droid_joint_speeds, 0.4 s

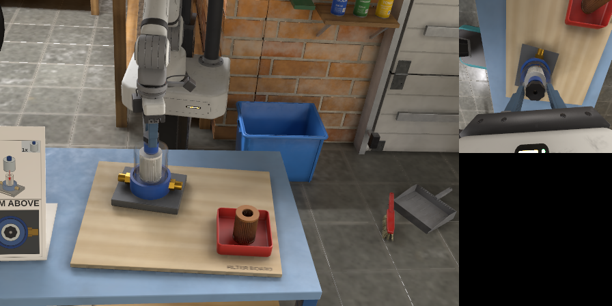R joints -4 25 95 0 60 78, 603 42 197, 0 0 -100, 96 28 0, 46. Torso joints 459. Base. Camera 1702 205 972, -81 2 -59, -4 99 10

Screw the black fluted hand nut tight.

[0.00, 0.01, -0.01, 0.00, 0.01, -2.24, 0.58, 0.000, 0.000, 0.000, 0.000]
